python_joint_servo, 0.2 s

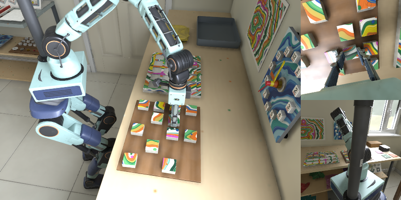R joints -1 51 -53 95 47 58 -50, 470 -298 40, 1 0 -100, 29 96 0, 47. Torso joints 298. Camera 270 -843 712, 13 70 -70, 98 -18 -1
arm.servo_j([-0.023, 0.892, -0.920, 1.653, 0.817, 1.016, -0.873])
arm.gripper.move(0.047)
torso.move(0.298)

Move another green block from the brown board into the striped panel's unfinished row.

arm.servo_j([-0.051, 0.863, -0.947, 1.651, 0.793, 1.048, -0.818])
arm.gripper.move(0.039)
